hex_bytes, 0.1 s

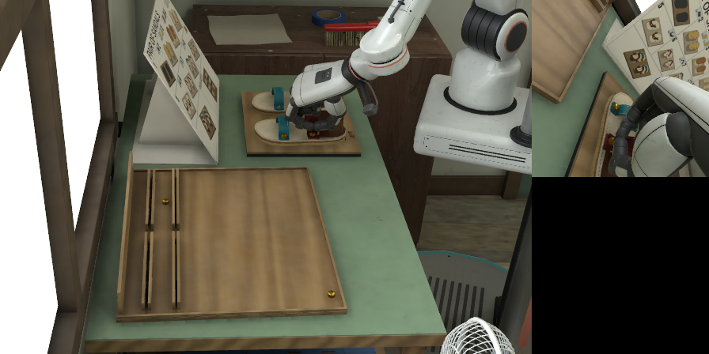R 145 873 1576, 6 91 40, -99 0 15, 0, tips 24 57 154, 27 75 156, 10 62 92, -14 60 82, -31 58 75. Base. Camera 923, 2 54 84, 100 -4 0

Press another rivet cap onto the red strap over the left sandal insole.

800800800800800800F9A8027EF8007FB8127FE7F48158298017E18418048007E5800800800
